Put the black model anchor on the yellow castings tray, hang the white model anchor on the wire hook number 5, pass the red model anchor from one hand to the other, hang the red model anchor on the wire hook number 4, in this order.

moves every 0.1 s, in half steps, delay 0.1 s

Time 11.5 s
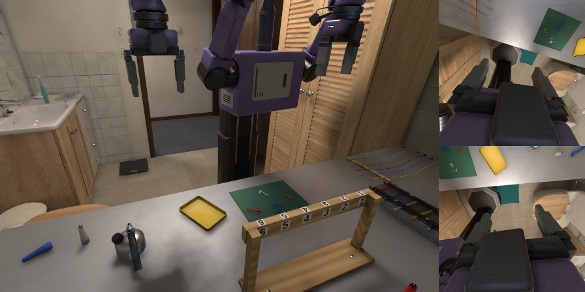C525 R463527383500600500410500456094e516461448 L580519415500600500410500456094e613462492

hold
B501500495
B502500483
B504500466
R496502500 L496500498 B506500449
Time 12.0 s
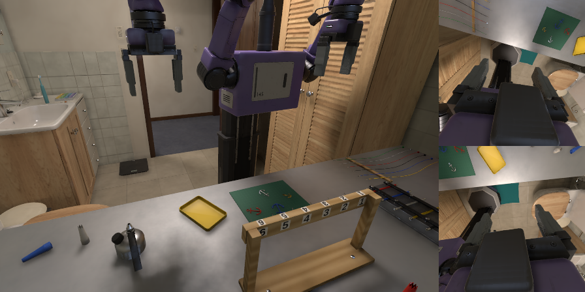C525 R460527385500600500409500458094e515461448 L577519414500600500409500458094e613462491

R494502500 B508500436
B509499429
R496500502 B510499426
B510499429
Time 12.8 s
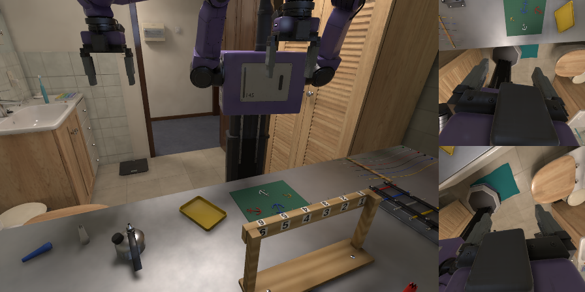C525 R422527414500600500400500491094e496461455 L542519401500600500400500491094e602462461

L504500500
R506498498
hold
L502500500
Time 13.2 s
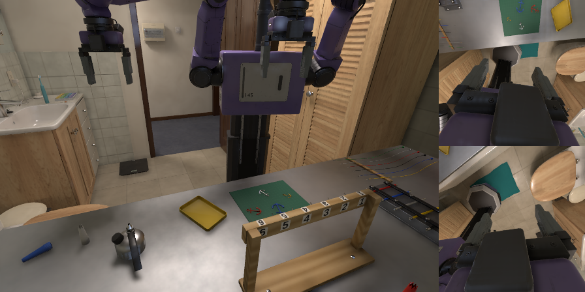C525 R421527416500600500400500494094e494461456 L540519400500600500400500494094e601462458

hold
hold
hold
hold
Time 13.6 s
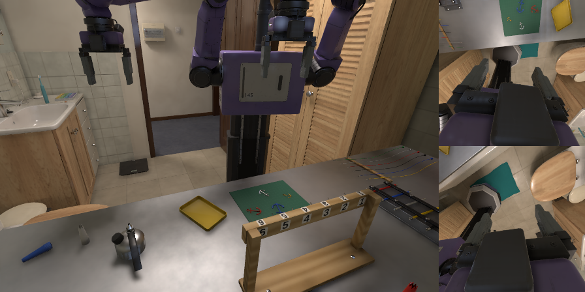C525 R421527416500600500400500494094e494461455 L540519400500600500400500494094e601462458

hold
R500504498502500502500
R498516494508502504500e496502494
R498530488514504508500e492504488
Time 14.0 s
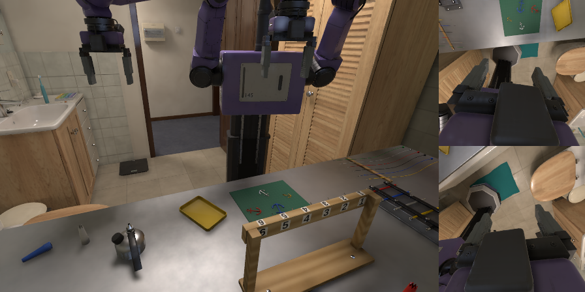C525 R421527416499600501400500494094e494461455 L541519400500600500400500493094e601462458

R498544480522506515500e488506484
R499558472526508521500e487510478
R499570460527506529500e485512472
R501578446525502535500e483514468
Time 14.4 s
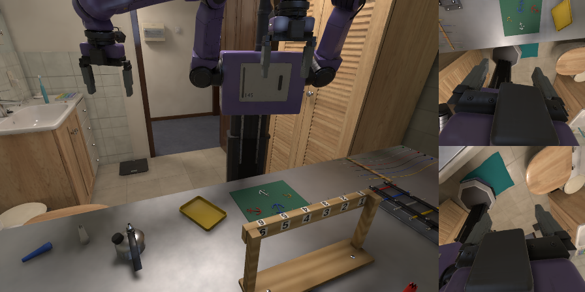C525 R421535412491599514400491497094e493462453 L541519400500600500400500494094e601462458

R510586426519496540500e481518464
R522592406509488542500e481520462
R541598385497482542500e481522460
R565600363483474538500e479524462
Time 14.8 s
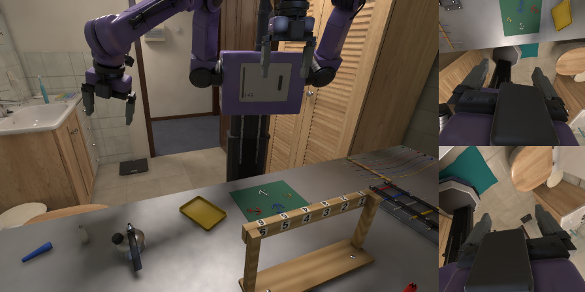C525 R423550400468592524405469492094e489465446 L540519400500600500400500494094e601462458

R598602344467468527500e479526462
R634598335456462515500e479526466
R674590332446460499500e479526468
R710576341440460483500e479526470
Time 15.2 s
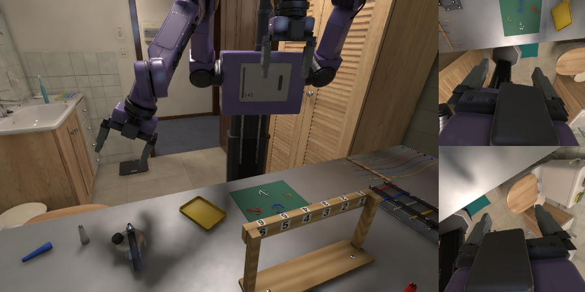C525 R439568373451587500414452483094e486470439 L540519400500600500400500494094e601462458

R739558355441462465500e479524472
R755534380443464453500e479522476
R758510406449466445500e478520479
R750490432457470441500e478518483
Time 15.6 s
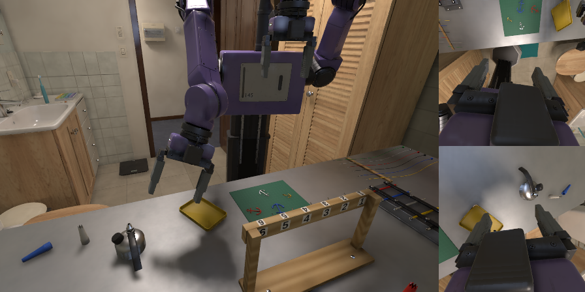C525 R480577349472588462410462478094e483474434 L541519400500600500400500493094e601462458

R727474453465472441500e480516484
R697462473473476445500e482514488
R660460486481480454500e486512490
R620464495487486464500e488508494
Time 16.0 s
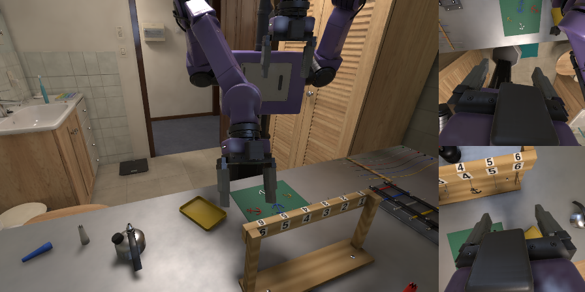C525 R518573341508582443406488469094e480477431 L541519400500600500400500494094e601462458

R576474498493490474500
R538486499
hold
R502498500
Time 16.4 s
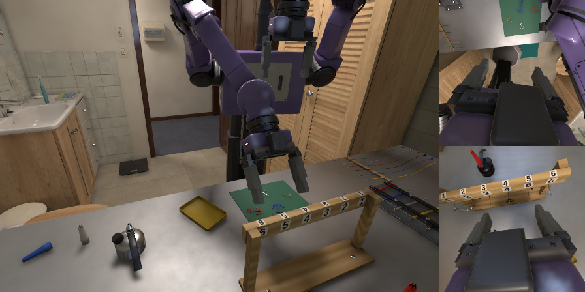C525 R531569341522577441406500465094e478479430 L541519400500600500400500494094e601462458

hold
hold
R502504498498500500460
R502508494498500500460
R504514488500500500460
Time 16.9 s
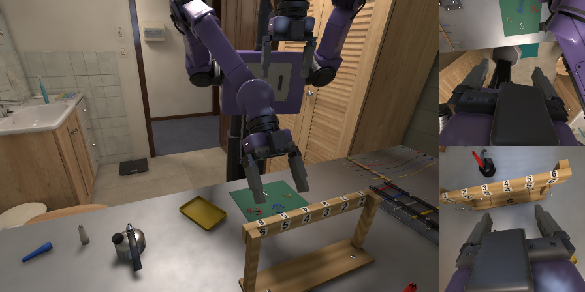C525 R531569341523577441407500464077e478479430 L541519400500600500400500494094e601462458

R506520484500500500478
R508528480
R511530478
R510528480
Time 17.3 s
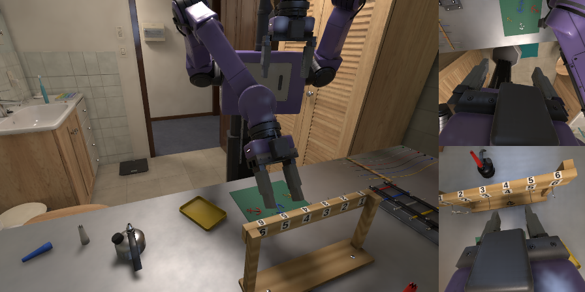C525 R532572338523577440407500464054e480481427 L540519400500600500400500493094e601462458

R508524482
R506520484
R504516488
R502510490
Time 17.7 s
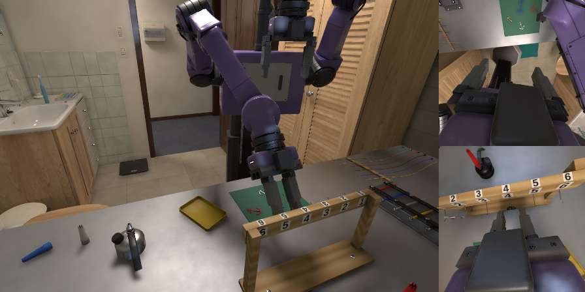C525 R533577335523577440407500464032e483485424 L541519400500600500400500494094e601462458

R502506494
hold
hold
R500500500
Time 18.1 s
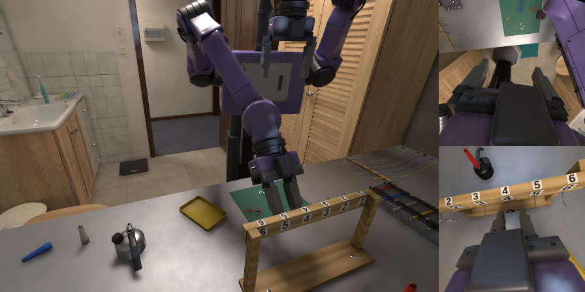C525 R534578334523577440407500464032e483487423 L541519400500600500400500494094e601462458

R500500500500500500485
hold
hold
hold
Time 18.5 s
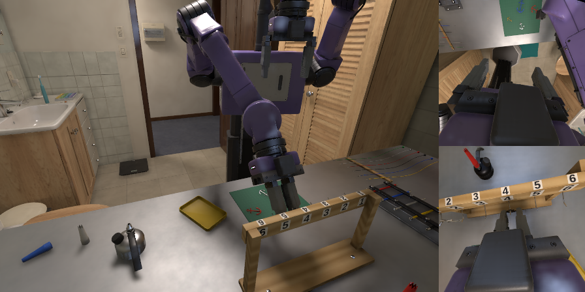C525 R534578334523577440407500464020e483487423 L541519400500600500400500494094e601462458

R500500500502502500500
R498500502506502502496
R498498506516500506500
R496496510526500511500
R494494514536500513500
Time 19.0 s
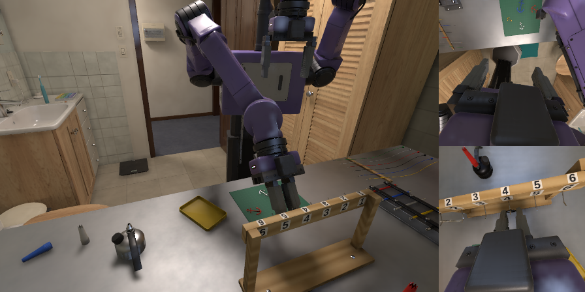C525 R534578334521579443406500465020e481489422 L541519400500600500400500494094e601462458

R492492518540500513500
R494492520540500513500
R494490520536500513500
R493486522530500511500 L508500496500498500500
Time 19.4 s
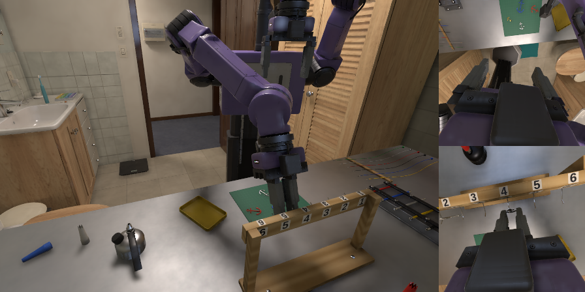C525 R532577337515591461406500465020e477495419 L540519400500600500400500493094e601462458

R491482526522498509500 L520498488500494500500
R485480530516496508500e490496504 L545496473500486500500
R475484533514494510500 L575492456500476500500
R465490535518488514500 L599490438500468500500
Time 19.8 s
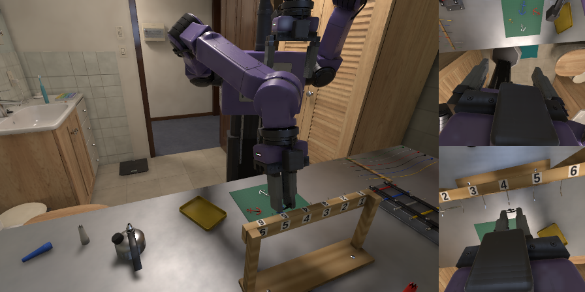C525 R531574341509596475407500464020e478496419 L543519398500600500400500490094e603462458

R453498533524482519500 L614490431500464500500
R445504531527478525500 L620490427500462500500
R439508531529476527500 L620492427500462500500e538514479
R437508533529474529500 L614490429500464498500e533518475
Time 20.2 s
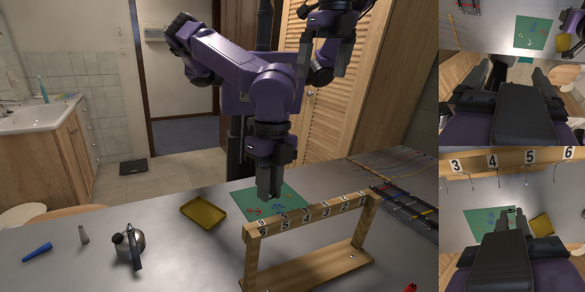C525 R524573347502599487411496455020e475496419 L562517387499600500404499470094e609463457

R437506533529474529500 L606492434500466498500
R437506531531474529500 L585494448500474498500
R439506531531474529500 L563496461498480500500
R437506531531474529500 L536496479498488500500
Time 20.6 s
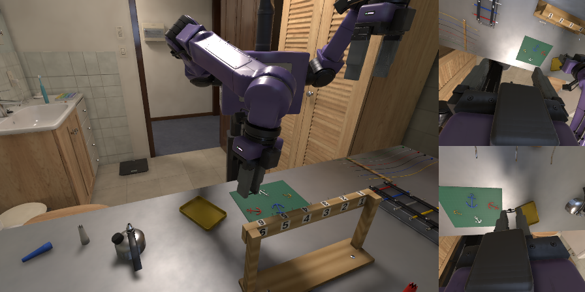C525 R513574352486599504420491441020e476498418 L580516376500600501412500452094e614466452

R437508531529474529500 L516498490
R439506531529476529500 L504498498
R439506529529476529500e510520492
R439506529531474529500
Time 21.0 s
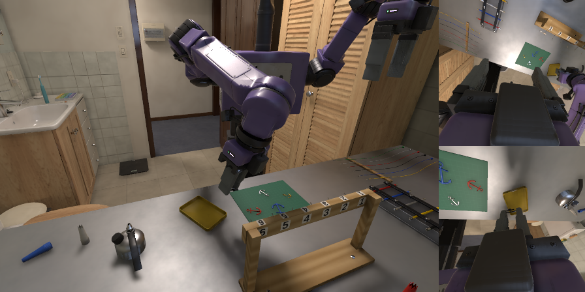C525 R502575357468593517432490428020e479500417 L585515373499600500415499447094e615467451

R439506529531474529500
R443508527529474527500
R447510527527476527500
R453520523523480523500
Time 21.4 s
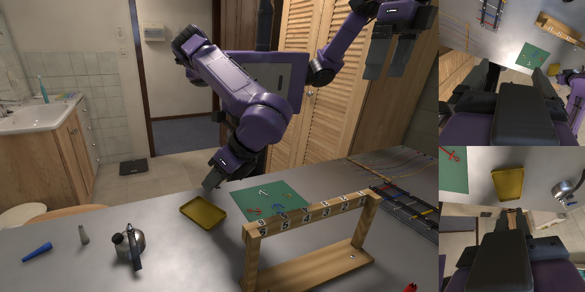C525 R492576362450582527445494417020e480503416 L585515373500600500415500447094e615467451

R464534517520484518500
R476552509514490512500
R488566506
R496562502e502542490
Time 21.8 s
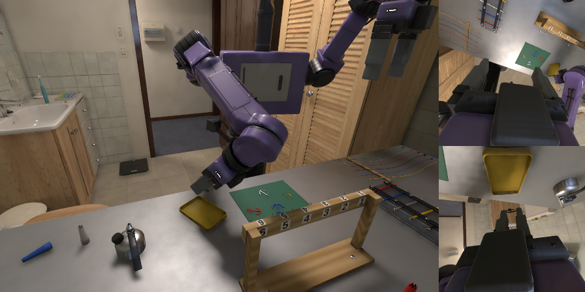C525 R485582366438572531454499411020e482507415 L585515373500600500415500447094e615467451

R498550500e496536492
R500530500e496522496
R500516500
hold
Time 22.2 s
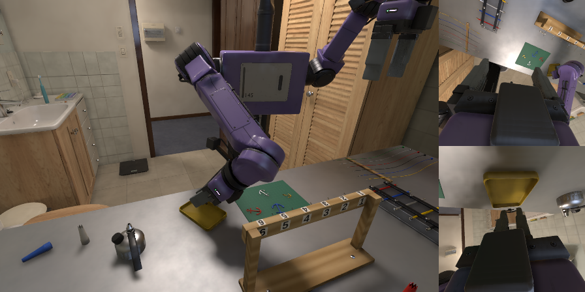C525 R485591366437571532455500411020e482513413 L585515373500600500415500447094e615467451

hold
hold
hold
R500502500500500498500
R500506500498500496500
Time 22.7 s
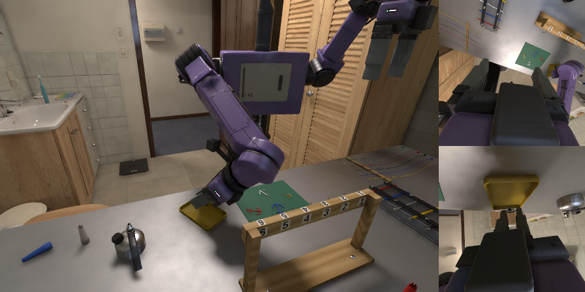C525 R485592366437571531455500411020e482514413 L585515373500600500415500447094e615467451

R500512500498500494500
R500518500496500492500
R500520500496500492500
R500520500496500492500
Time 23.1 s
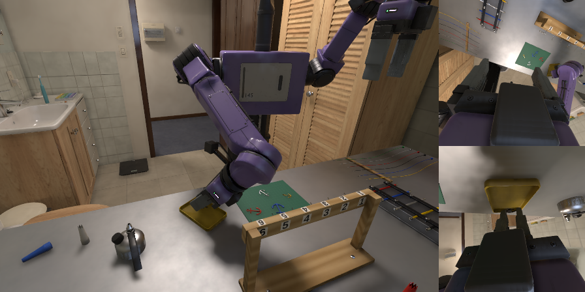C525 R485594366440574530455500411020e481514413 L585515373500600500415500447094e615467451

R500516502
R500514502
R500510500
hold
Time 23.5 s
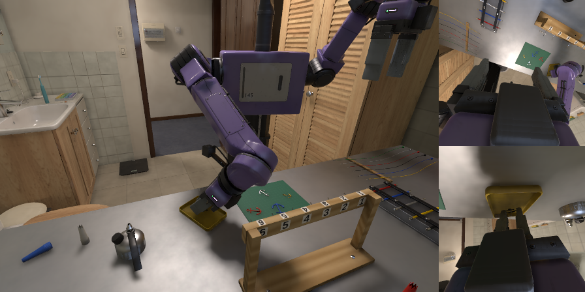C525 R485597366442576530455500411020e479514413 L585515373500600500415500447094e615467451

hold
R500500500500500500511
hold
hold
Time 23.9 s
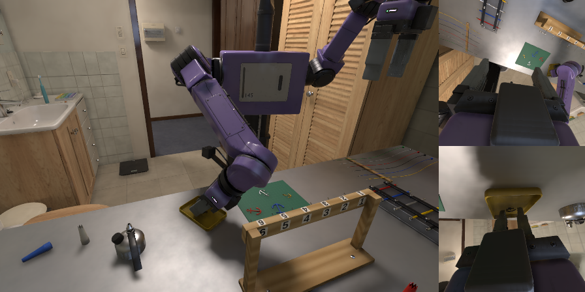C525 R485597366442576530455500411031e479515413 L585515373500600500415500447094e615467451

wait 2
R500492500
R500480500
R502460500
R504446500498502498500
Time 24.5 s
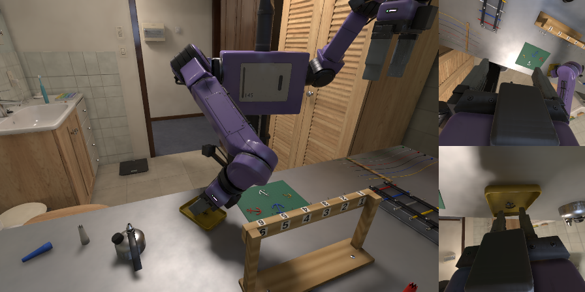C525 R485595366442576530455500411031e479514413 L585515373500600500415500447094e615467451

R516440498494506494500
R532444497490508490500e492462510
R552454493484514486500e496468510
R570464490478516479500e498470510
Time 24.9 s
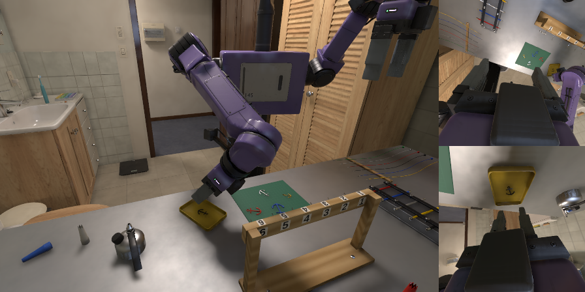C525 R488586365446579528452498412031e478507415 L585515373500600500415500447094e615467451

R582472488473520475500e500470510
R588474486471522473511e500472510
R590474486469522473500
R592474486469522471500
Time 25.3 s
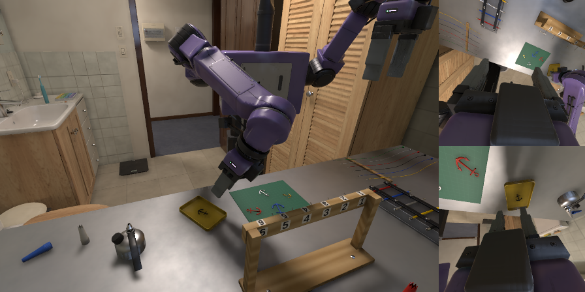C525 R502580363460590520442492419042e478502416 L585515373500600500415500447094e615467451

R592474484469522471500
R592474484469522471500
R592474484469522471500e502476510
R590474484469522471500e502476510
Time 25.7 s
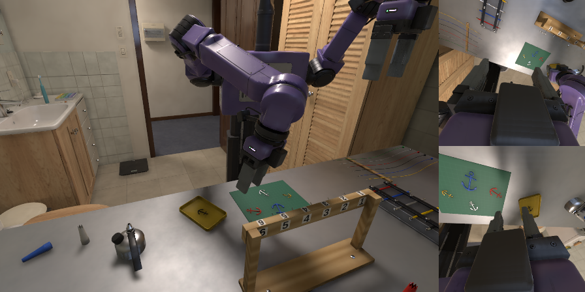C525 R518576361478597506430489430042e479497418 L585515373500600500415500447094e615467451

R590472484469522471500e504478510
R590470482469522471500e510476512
R592470482469522473500e514476512
R592470482469522473500e518476512
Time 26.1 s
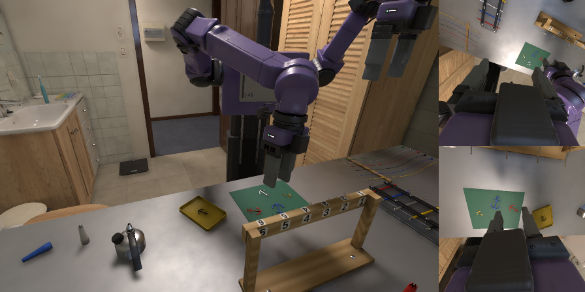C525 R534571358494599490419489442042e480493420 L585515373500600500415500447094e615467451

R590470484469522473500e522474515
R588470482469522471500e526474517
R586470482469520471500e532476517
R582474482471520473500e536480517
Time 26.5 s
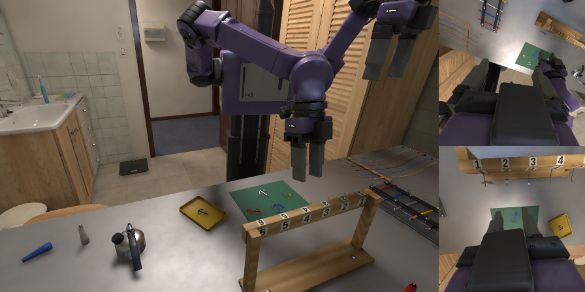C525 R549566355507596472411493455042e484489422 L585515373500600500415500447094e615467451

R570486482474516479500
R556502479480514484500
R537518477486508490500
R521530476
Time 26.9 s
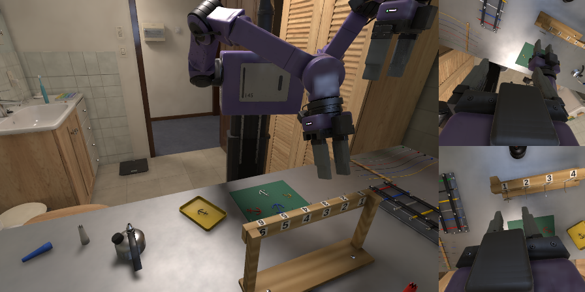C525 R561564351515589457406499465042e491487425 L585515373500600500415500447094e615467451

R508530480
R504524488
R502512494
hold
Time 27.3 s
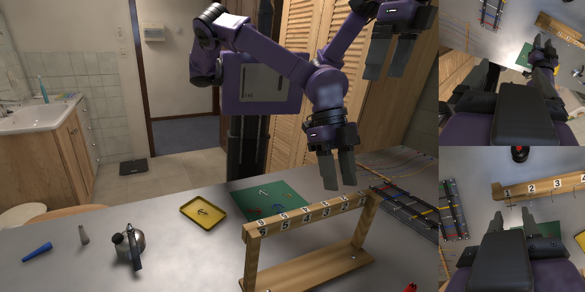C525 R563569348516588455406499466042e494490423 L585515373500600500415500447094e615467451

R500502500
hold
hold
R500504498500500500491
R502506496
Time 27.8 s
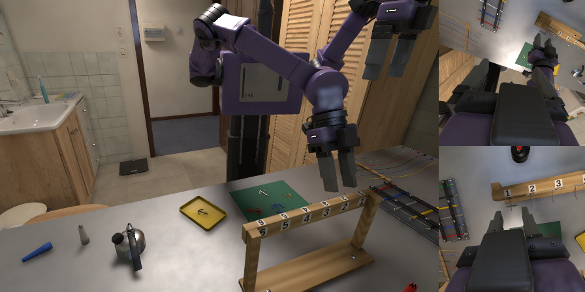C525 R564569348516588455406499465042e495490423 L585515373500600500415500447094e615467451

R502512494
R502518490
R502522488
R504524488
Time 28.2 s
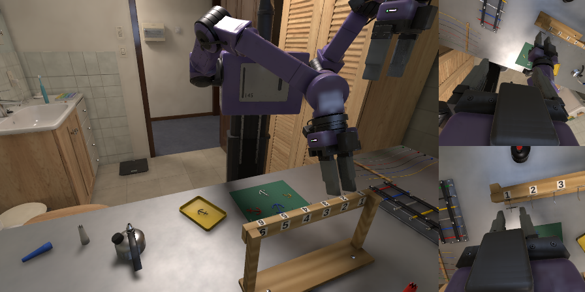C525 R564571347516588455406499466033e496492422 L585515373500600500415500447094e615467451

R504520490
R504516492500500498500
R502512494
R502508496
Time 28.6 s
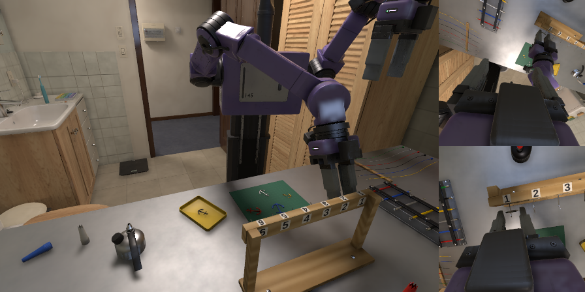C525 R565575345516588455406500465033e497495421 L585515373500600500415500447094e615467451

hold
hold
hold
R500500500500500500485
hold
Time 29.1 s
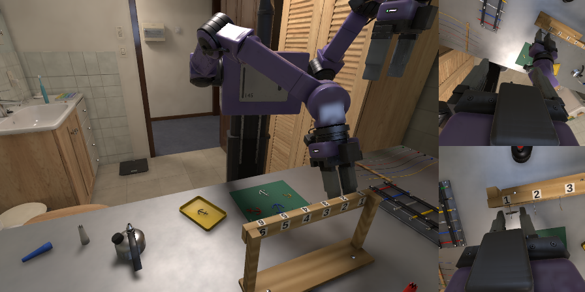C525 R565576345516588455406500465033e497496421 L585515373500600500415500447094e615467451

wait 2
R500500502502500502496
R500500504506500502500
R498498506514500506500
R496496508524500509500
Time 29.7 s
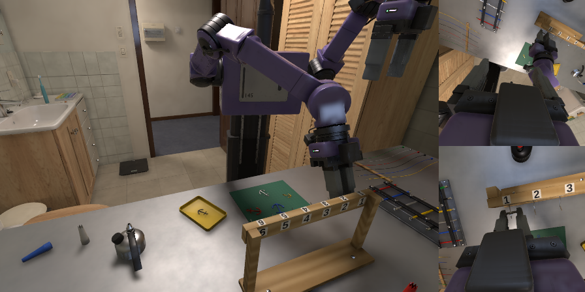C525 R565576345516589456406500466021e497496421 L585515373500600500415500447094e615467451

R496494510530500511500
R496492514532500511500
R496490516528500511500
R494488518524500509500
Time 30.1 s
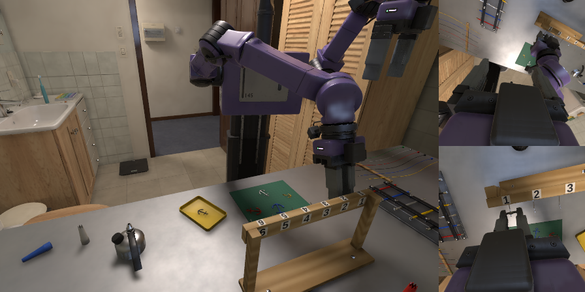C525 R564575347511595471406500466021e499501419 L585515373500600500415500447094e615467451

R490484520518500506500
R481482522512500504500
R462480515e460480495
R436484501e440478493
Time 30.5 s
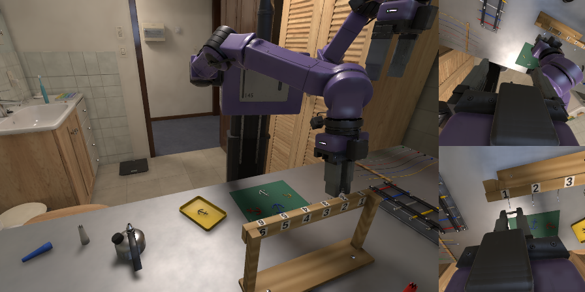C525 R562572350507598482406500465021e501503419 L585515373500600500415500447094e615467451

R406490482502500500500e428480492
R385496465e424486494
R373498457504500502500e424498494
R369500455
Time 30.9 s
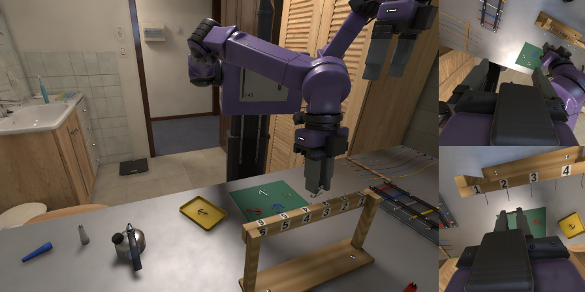C525 R549570348506598483406500465021e489499418 L585515373500600500415499447094e615467451

R375500455
R389502457
R419506460502500500500
R455512465
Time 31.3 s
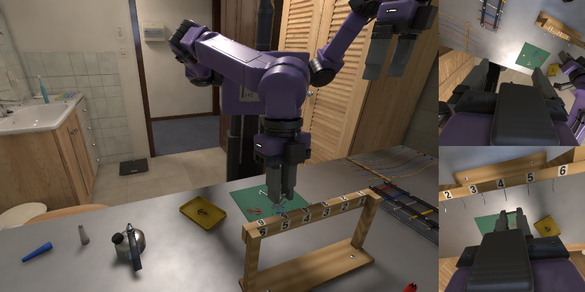C525 R527570340506599485406500465021e478500417 L585515373500600500415500447094e615467451

R485512472
R500512482
R502506490
R502504496
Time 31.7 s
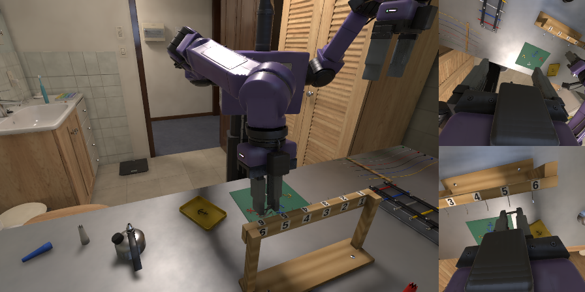C525 R521572335506599486406500465021e478504415 L585515373500600500415500447094e615467451

hold
hold
hold
hold
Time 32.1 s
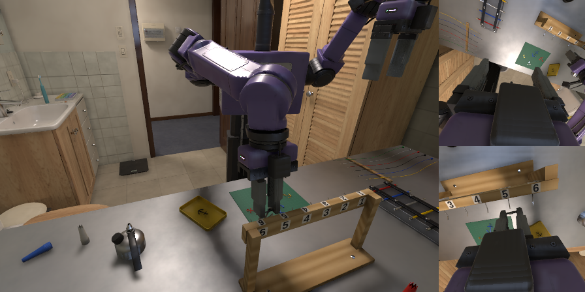C525 R522573334506599485406500465021e479505415 L585515373500600500415500447094e615467451

hold
R500500498
R502502496498500500500
R504504494
R504506494498502500500
R504506492
